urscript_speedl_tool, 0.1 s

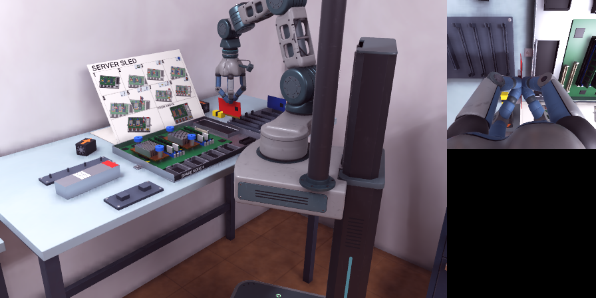R 26 468 1595, 1 100 1, -100 1 -2, 2, tips 0 -10 156, 10 0 156, 0 10 156, -10 0 156. Base. Camera 584, 0 39 92, 100 0 0

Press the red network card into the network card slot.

speedl(in_tool([0.134, 0.202, -0.003, 0.00, 0.00, 0.00]), a=5)
rq_move(255)
set_thumb([0.000, 0.000, 0.000])
set_index([0.000, 0.000, 0.000])
set_middle([0.000, 0.000, 0.000])
set_ring([0.000, 0.000, 0.000])
set_base([0.000, 0.000, 0.00])
